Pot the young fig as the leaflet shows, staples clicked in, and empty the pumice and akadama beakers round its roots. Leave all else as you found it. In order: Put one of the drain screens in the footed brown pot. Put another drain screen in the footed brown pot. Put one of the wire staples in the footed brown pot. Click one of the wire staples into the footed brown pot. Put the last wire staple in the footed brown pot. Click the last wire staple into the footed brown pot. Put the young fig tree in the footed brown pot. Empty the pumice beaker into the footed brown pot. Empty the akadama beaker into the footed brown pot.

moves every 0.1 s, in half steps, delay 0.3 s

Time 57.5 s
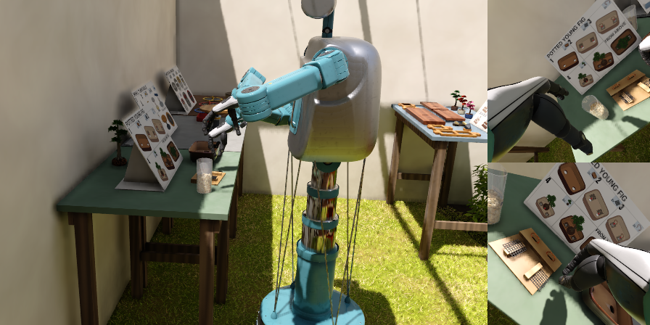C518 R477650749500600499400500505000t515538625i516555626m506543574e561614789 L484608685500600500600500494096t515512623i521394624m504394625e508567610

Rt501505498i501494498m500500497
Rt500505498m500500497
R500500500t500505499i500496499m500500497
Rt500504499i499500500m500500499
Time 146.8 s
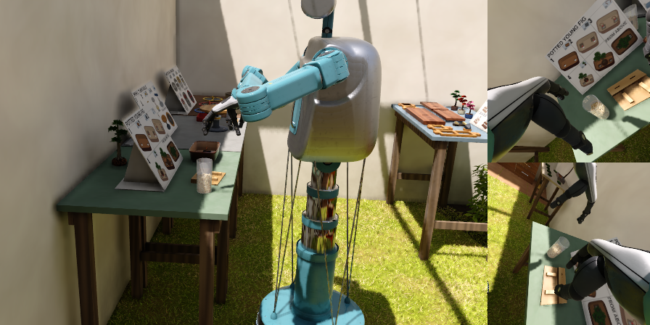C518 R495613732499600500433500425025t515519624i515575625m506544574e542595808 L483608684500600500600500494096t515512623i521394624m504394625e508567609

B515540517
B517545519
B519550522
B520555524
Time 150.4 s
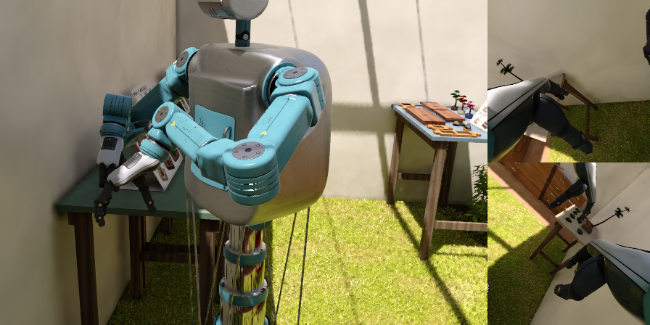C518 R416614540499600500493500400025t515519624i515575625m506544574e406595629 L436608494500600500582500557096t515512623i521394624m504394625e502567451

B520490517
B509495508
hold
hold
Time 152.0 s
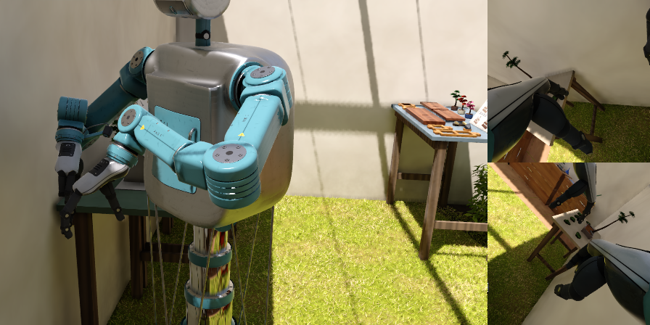C518 R399614526499600500505500400025t515519624i515575625m506544574e377595613 L424609483500600500575500566096t515512623i521394624m504394625e495569448

R500554500e497546504 L500556500e501588515
R500546500e496544500 L499548503e497576512
R500540500e494542496 L500540500e495566509
R500540500e494542496 L500538500e495564507
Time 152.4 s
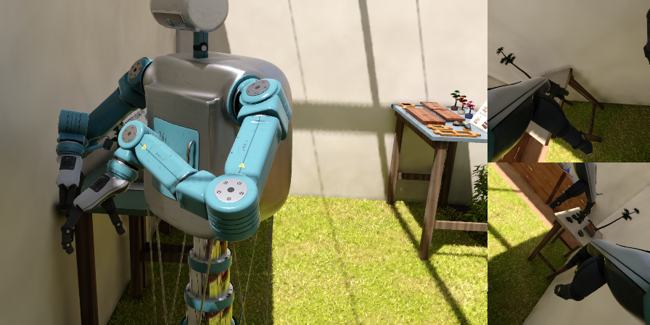C518 R398623526499600500505500400025t515519624i515575625m506544574e376603613 L424618483500600500575500566096t515512623i521394624m504394625e495586450

R500542500e494544496 L500542500e495566509
R500540500e494544496 L500540500e494568510
R500542500e494544496 L500542500e495572513
R500540500e494542496 L500540500e494574516
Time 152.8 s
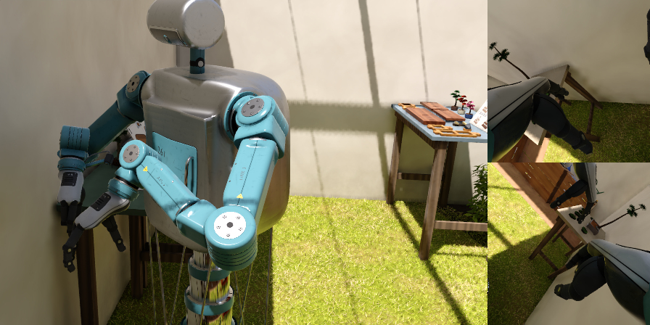C518 R399633526499600500505500400025t515519624i515575625m506544574e375613613 L424628483500600500575500566096t515512623i521394624m504394625e495602453

R500530500e489540492 L500532500e488570517
R500516500e488530490 L500518500e486558518
L501506502e493534517
Le498512510
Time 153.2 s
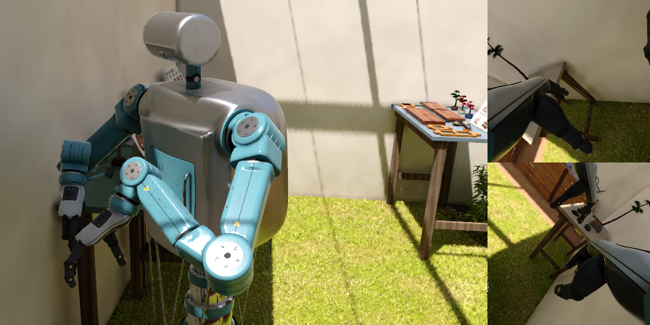C518 R399642526499600500505500400025t515519624i515575625m506544574e374623612 L424637483500600500575500566096t515512623i521394624m504394625e494617455

L501500502
hold
hold
Rt500499500i500501500
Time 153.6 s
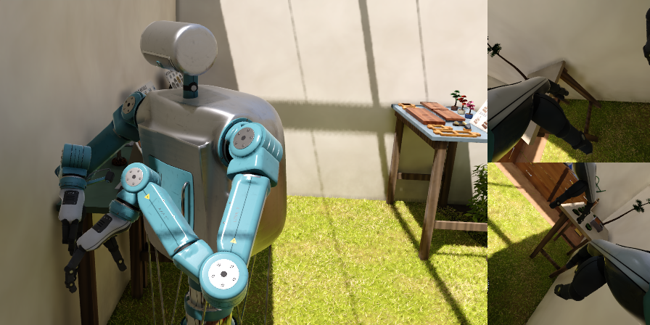C518 R399644526499600500505500400025t515519624i515575625m506544574e373626611 L424639483500600500575500566096t515512623i521394624m504394625e492625458

Rt500493501i501508501m500500508
Rt500483501i502517501m499507529
Rt500475500i503522500m498535547
Rt501476498i505520499m498555541
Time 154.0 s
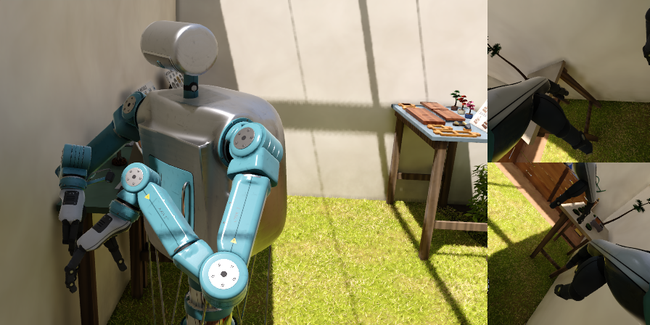C518 R399644526499600500505500400026t515518624i515576625m506544574e373626611 L424639483500600500575500566096t515512623i521394624m504394625e492626458

Rt501484497i502511499m499550522
Ri503508498m500531505
Rt500497499m500516500
hold
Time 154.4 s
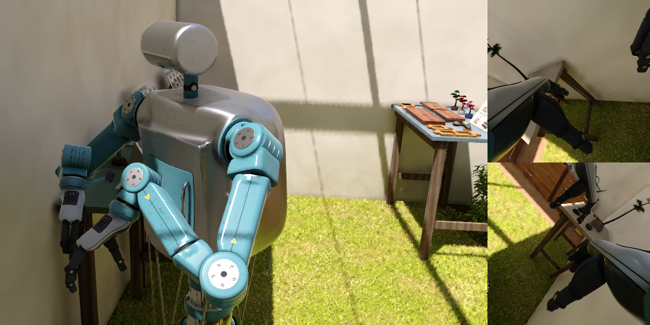C518 R399644526499600500505500400084t515492624i519601626m504583624e373626611 L424639483500600500575500566096t515512623i521394624m504394625e492626458

hold
R495484518513484494500t500509501i500497500m500496499
R493468535525470488500t500515501i500492500m500489499
R488462553528464484500t500516501i500491500m500489500
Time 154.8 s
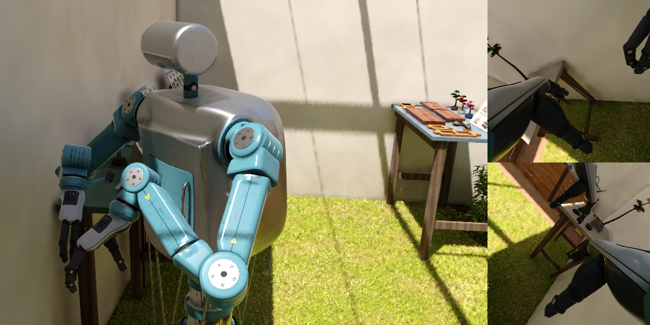C518 R399644526499600500505500400096t515488623i521603625m504606626e373626611 L424639483500600500575500566096t515512623i521394624m504394625e492626458

R486464567530462483500t500513500i500493499m500487500
R484468586531464485500t500514500i500492499m500487500
R484474599529464486500t500514500i500490500m500488500
R483480606526468485500t500513500i500489500m500488500
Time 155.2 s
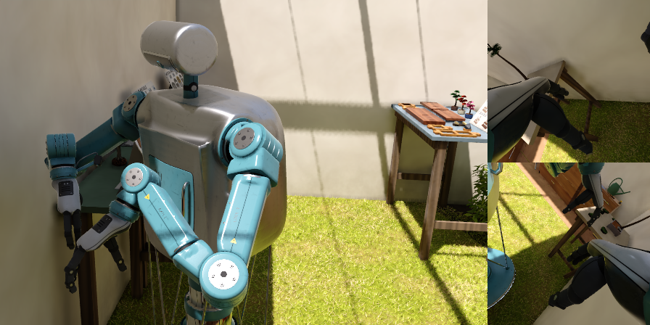C518 R397638535506598517527514405077t515503624i521593626m504596625e367620610 L424639483500600500575500566096t515512623i521394624m504394625e492626458

R484484608524470486500t500504500i500488500m500488500
R482488609523472489500t500502500i500490500m500495500e499452572
R482490609523474489500t500502500i500495500m500495500e502438577
R485492610522474489500i500497500m500497500
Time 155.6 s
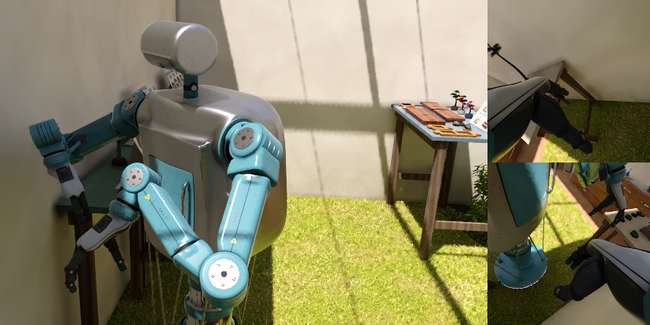C518 R394632557510592537551527419048t515518624i521582626m504581625e363611620 L424639483500600500575500566096t515512623i521394624m504394625e492626458

R486494612522474489500t500501500i500498500m500499500
R484496613522476489500t500501500i500497500m500499500
R483498611520478490500i500499500
R483498611520478490500t500502500i500498500m500498500
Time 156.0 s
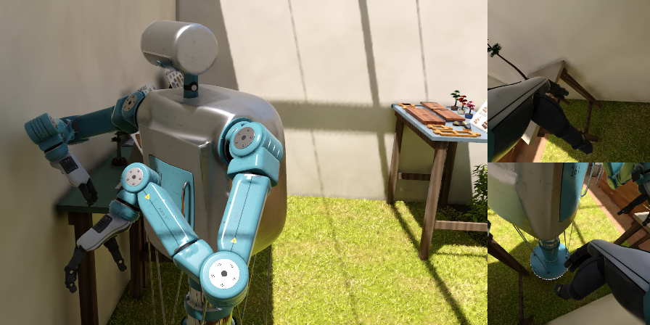C518 R391630581508585552568534435039t515520624i521574626m504574625e364599636 L424639483500600500575500566096t515512623i521394624m504394625e492625458

R486500612520476490500t500501500i500501500m500499500
R485502610518476491500
R485502610518478491500
R485502610518478491500
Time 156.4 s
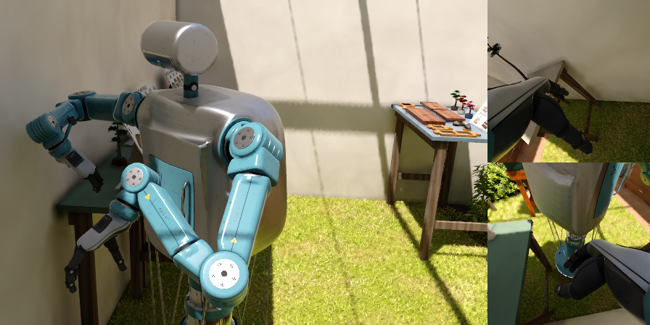C518 R387629605504576565580536453037t515521624i521572626m504573625e370582652 L424639483500600500575500566096t515512623i521394624m504394625e492625458

R487504609518478491500
R487506609520476490500
R485508610520476490500
R485510610520476490500
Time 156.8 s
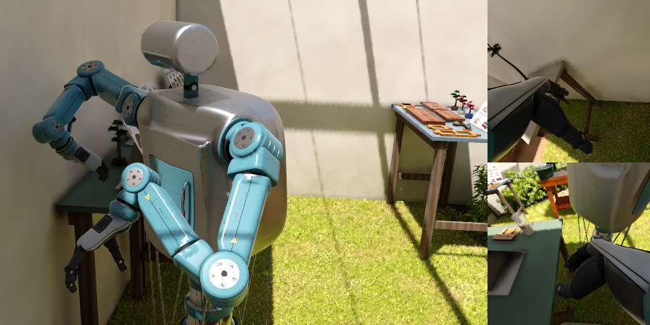C518 R384630630497567574589535472037t515521624i521573626m504573625e378560658 L424639483500600500575500566096t515512623i521394624m504394625e492625458

R487512609520474490500
R487514609520474490500
R487516609522472489500
R488518608523470489500
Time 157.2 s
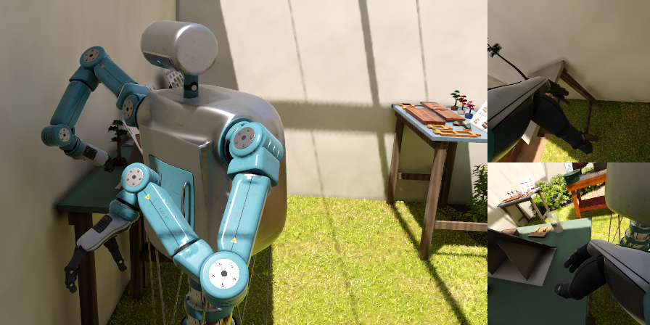C518 R381631654488557582595530493037t515521624i521573626m504573625e382549657 L424639483500600500575500566096t515512623i521394624m504394625e492625458

R490522607525468488500
R491526600527466487500
R492530588527464487500
R496534573527462487500
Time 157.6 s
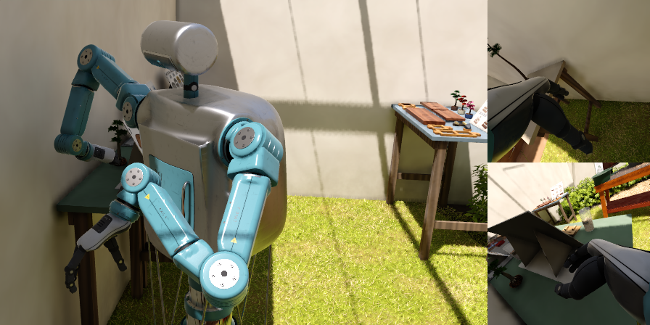C518 R378634678475544586596521517037t515521624i521573626m504573625e381547655 L424639483500600500575500566096t515512623i521394624m504394625e492625458

R500532558527464487500
R501522533516478492500
R501510511505492497500
hold
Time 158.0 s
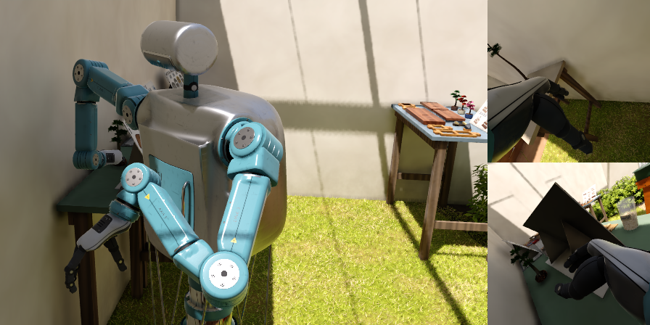C518 R375639696456531585589504545037t515521624i521573626m504573625e376556655 L424639483500600500575500566096t515512623i521394624m504394625e492625458

hold
hold
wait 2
R500474518500504500500
R501448539500506500500
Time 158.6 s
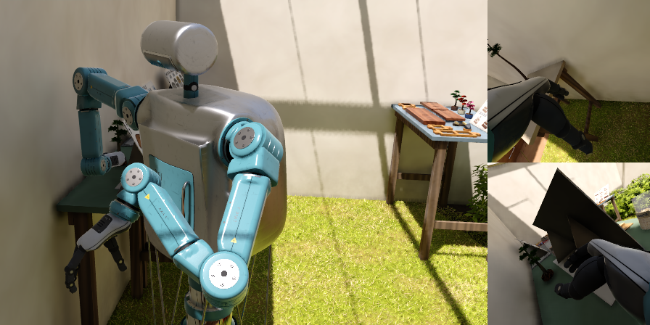C518 R375641699451528583586500551037t515521624i521573626m504573625e375562656 L424639483500600500575500566096t515512623i521394624m504394625e492625458

R504442554500508500500
R505452560500508500500
R504462567500508500500e511466495
R505474573500508500500
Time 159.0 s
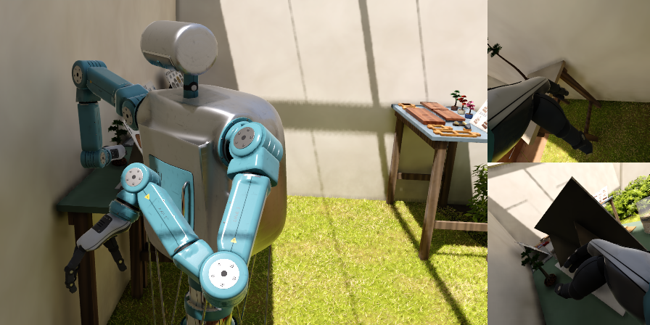C518 R376634705454528584588500548037t515521624i521573626m504573625e375556655 L424639483500600500575500566096t515512623i521394624m504394625e492625458

R504488576500506500500
R502502577500506500500
R502522572500508500500
R501538566500508500500
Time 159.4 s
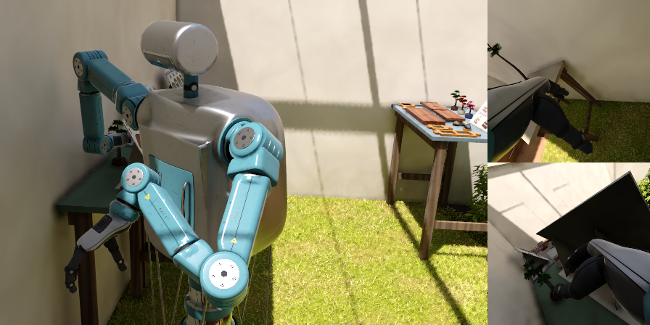C518 R377627720459527587590500543037t515521624i521573626m504573625e377549653 L424639483500600500575500566096t515512623i521394624m504394625e492625458

R500554554499506498500
R498562541499506498500
R499568530
R499564521500504500500
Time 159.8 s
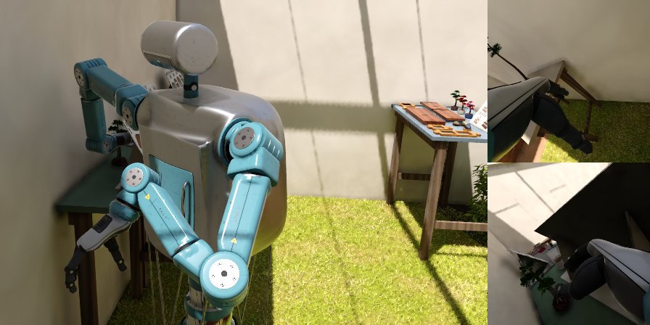C518 R377633735463527589592500538037t515521624i521573626m504573625e377556656 L424639483500600500575500566096t515512623i521394624m504394625e492625458

R498542510
hold
hold
hold
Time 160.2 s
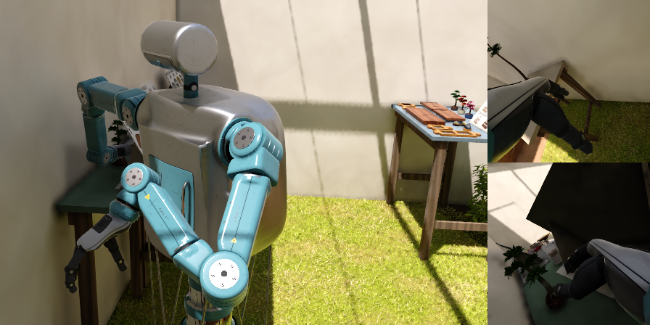C518 R377646741467528590594499535037t515521624i521573626m504573625e377571659 L424639483500600500575500566096t515512623i521394624m504394625e492625458

hold
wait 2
R494506521
R487512542
R486514549
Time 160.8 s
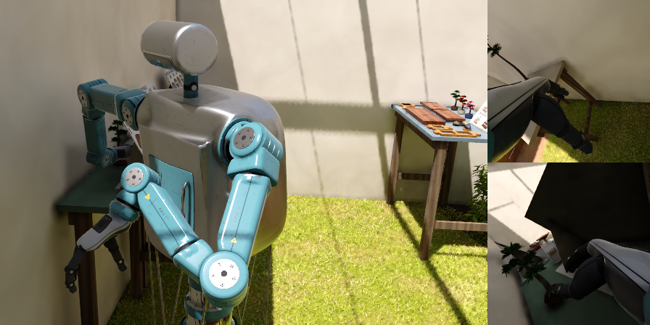C518 R377647741466528590594500535037t515521624i521573626m504573625e377573659 L424639483500600500575500566096t515512623i521394624m504394625e492625458

R486514549
R486514549
R486512545501500502500
R491506527
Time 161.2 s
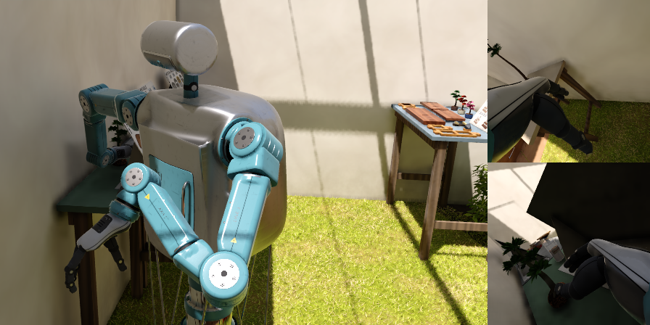C518 R375649748467528590594499535037t515521624i521573626m504573625e378579660 L424639483500600500575500566096t515512623i521394624m504394625e492625458

R495502509
hold
hold
hold
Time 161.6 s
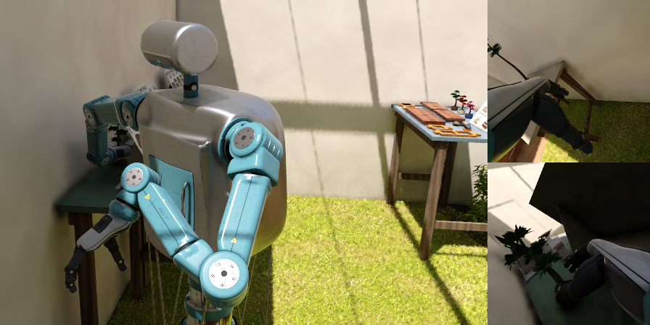C518 R372651757466527590594500535037t515521624i521573626m504573625e381588661 L424639483500600500575500566096t515512623i521394624m504394625e492625458

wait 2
R497504508
R494506516
R494508521497500499500
R494508519
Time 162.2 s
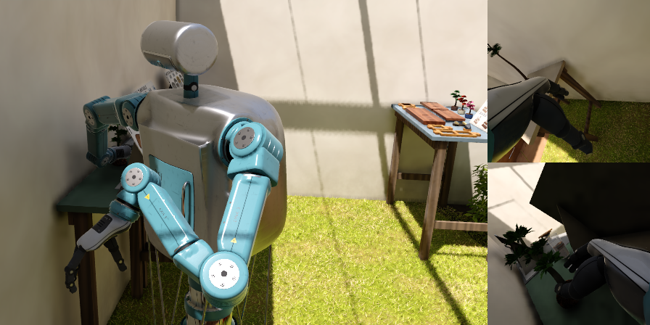C518 R372651757466527590594500535037t515521624i521573626m504573625e381589661 L424639483500600500575500566096t515512623i521394624m504394625e492625458

R495504512500498500500
hold
hold
Rt500502500i500497500m500498500
